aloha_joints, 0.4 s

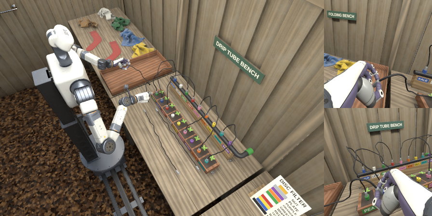R joints -5 38 -25 134 -15 -51 101, 492 -163 1010, 58 54 -61, 79 -54 28, 1, tips 18 35 106, 18 57 108, 7 45 63, -10 43 56, -22 42 50. L joints 15 59 -53 135 -24 -60 131, 485 175 1012, 60 -53 -60, -78 -57 -28, 1, tips 18 -35 106, 20 -57 108, 6 -45 62, -10 -43 56, -22 -42 50. Torso joints 784. Base. Camera 92 -1134 2204, 29 53 -80, 88 -48 -1
[0.258, 1.030, -0.919, 2.356, -0.418, -1.055, 2.293, 0.01, 0.018, -0.035, 0.106, 0.020, -0.057, 0.108, 0.006, -0.045, 0.062, -0.010, -0.043, 0.056, -0.022, -0.042, 0.050, -0.093, 0.670, -0.436, 2.331, -0.267, -0.896, 1.756, 0.01, 0.018, 0.035, 0.106, 0.018, 0.057, 0.108, 0.007, 0.045, 0.063, -0.010, 0.043, 0.056, -0.022, 0.042, 0.050, 0.784, 0.000, 0.000, 0.000]

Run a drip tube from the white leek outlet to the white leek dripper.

[0.220, 0.945, -0.899, 2.355, -0.497, -1.100, 2.371, 0.01, 0.019, -0.047, 0.099, 0.021, -0.044, 0.099, 0.006, -0.045, 0.062, -0.011, -0.043, 0.055, -0.022, -0.042, 0.050, -0.128, 0.555, -0.425, 2.331, -0.359, -0.884, 1.817, 0.00, 0.019, 0.047, 0.100, 0.021, 0.043, 0.099, 0.007, 0.045, 0.063, -0.010, 0.042, 0.056, -0.021, 0.041, 0.051, 0.784, 0.000, 0.000, 0.000]
